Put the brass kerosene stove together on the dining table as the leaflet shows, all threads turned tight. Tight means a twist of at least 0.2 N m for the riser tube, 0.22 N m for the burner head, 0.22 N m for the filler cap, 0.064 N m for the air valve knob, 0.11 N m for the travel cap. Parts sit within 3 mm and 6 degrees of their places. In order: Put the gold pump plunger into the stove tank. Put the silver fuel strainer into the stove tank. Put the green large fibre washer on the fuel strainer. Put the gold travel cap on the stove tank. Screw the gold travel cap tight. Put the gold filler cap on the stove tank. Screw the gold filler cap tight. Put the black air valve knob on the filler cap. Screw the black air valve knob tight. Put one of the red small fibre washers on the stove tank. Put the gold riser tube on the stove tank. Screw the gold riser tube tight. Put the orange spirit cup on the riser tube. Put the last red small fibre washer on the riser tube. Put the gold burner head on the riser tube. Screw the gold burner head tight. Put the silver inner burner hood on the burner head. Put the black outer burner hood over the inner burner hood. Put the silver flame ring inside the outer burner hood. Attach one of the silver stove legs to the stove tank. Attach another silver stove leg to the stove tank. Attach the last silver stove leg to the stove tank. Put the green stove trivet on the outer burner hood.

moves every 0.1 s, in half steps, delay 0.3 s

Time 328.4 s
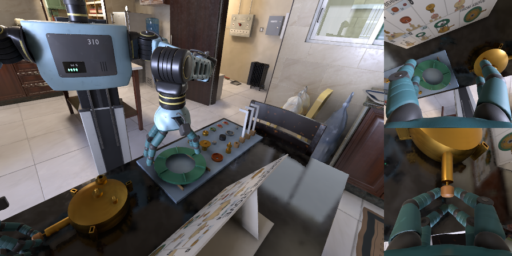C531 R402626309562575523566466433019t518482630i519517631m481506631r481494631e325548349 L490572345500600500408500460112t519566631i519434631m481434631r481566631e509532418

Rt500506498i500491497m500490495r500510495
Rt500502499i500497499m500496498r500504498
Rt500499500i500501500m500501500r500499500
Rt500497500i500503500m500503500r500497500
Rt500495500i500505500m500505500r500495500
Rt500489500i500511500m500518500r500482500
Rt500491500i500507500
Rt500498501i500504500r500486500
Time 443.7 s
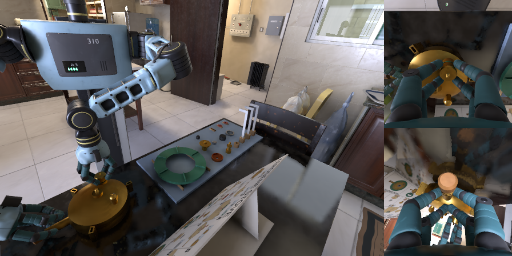C531 R411620322569563536434534567014t519484630i519514630m481505631r481495631e324558355 L430608354500600500572500569020t519519631i519482631m481483631r481517631e487524396

L500500502500370500500t500499500i500501500
L500500502500362500500
L500500502500358500500
L500498502500358500500e502500502
L503498504500356500500
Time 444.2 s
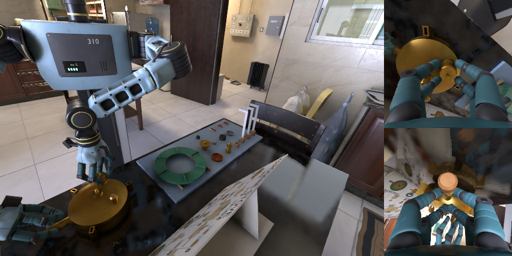C531 R411620322569563536434534567014t519484630i519514630m481505631r481495631e324558355 L430608354500600500512500599025t519520631i519479631m481479631r481520631e487524396

L503498504500356500500
L501500504500358500500
L500500502500358498500
L500500502500358498500
L500498502500356498500e502498502
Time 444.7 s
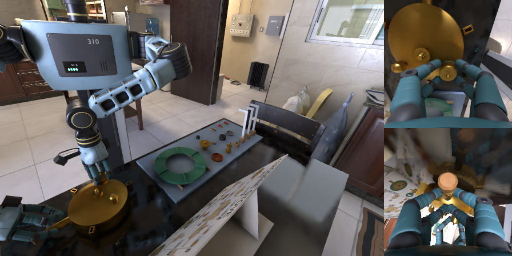C531 R411620322569563536434534567014t519484630i519514630m481505631r481495631e324558355 L430608354500600501420500560024t519520631i519480631m481480631r481520631e487524396

L501498504498356500500
L501498504498358500500
L502500502500358500500
L502500502500358500500
Rt500512496i501478489 L502500502500356500500
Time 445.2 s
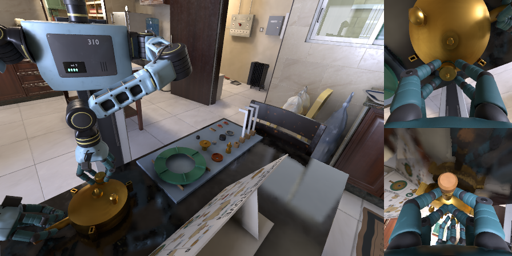C531 R411620322569563536434534567014t519484630i519514630m481505631r481495631e324558355 L430608354500600500408500461024t519520631i519480631m481480631r481520631e487525396

L501498504500356500500
L501498504500356500500e500500500
L500498502500358500500
L500500502500374500500
L500500502500398500500t500497500i500502500m500503500r500498500
